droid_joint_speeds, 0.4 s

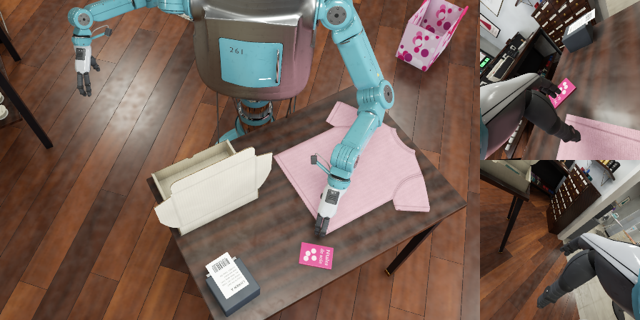R joints -48 24 70 110 83 -71 -44, 140 -577 121, 0 0 -100, 100 0 0, 96, tips 15 -12 123, 21 106 124, 4 106 125. L joints 27 35 -24 96 31 -65 16, 535 280 69, 1 -1 -100, -99 15 -2, 87, tips 15 4 124, 21 -98 126, 4 -98 126. Torso joints 355. Base. Camera 1115 142 1334, -51 -10 -86, -15 99 -2

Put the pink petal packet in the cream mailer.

[0.00, 0.00, 0.00, 0.00, 0.00, 0.00, 0.00, 0.00, 0.000, 0.000, 0.000, 0.000, 0.000, 0.000, 0.000, 0.000, 0.000, 0.42, -0.32, -0.11, -0.81, -0.11, 0.23, -0.13, 0.09, 0.000, 0.000, 0.000, 0.000, 0.000, 0.000, 0.000, 0.000, 0.000, 0.000, 0.000, 0.000, 0.000]
